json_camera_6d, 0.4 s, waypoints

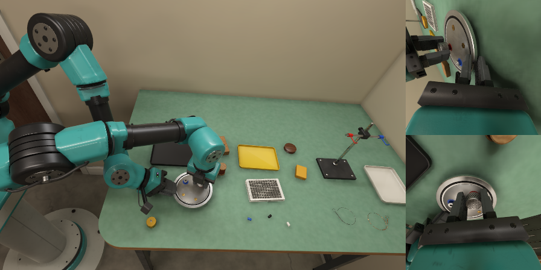R -3 157 755, -8 66 75, 92 33 -19, 29. L -108 185 748, 74 41 53, -67 53 53, 12. Camera 708, 9 -67 -74
{"right": {"position": [-0.003, 0.157, 0.755], "rotation": [0.376, -0.675, 0.635, 0.923, 0.333, -0.194], "gripper": 0.029}, "left": {"position": [-0.108, 0.185, 0.748], "rotation": [0.058, 0.743, -0.667, -0.667, 0.525, 0.528], "gripper": 0.012}}

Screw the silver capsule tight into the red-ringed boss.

{"right": {"position": [-0.006, 0.157, 0.756], "rotation": [0.939, -0.195, 0.283, 0.332, 0.726, -0.602], "gripper": 0.026}, "left": {"position": [-0.107, 0.184, 0.750], "rotation": [0.061, 0.742, -0.668, -0.670, 0.526, 0.523], "gripper": 0.009}}
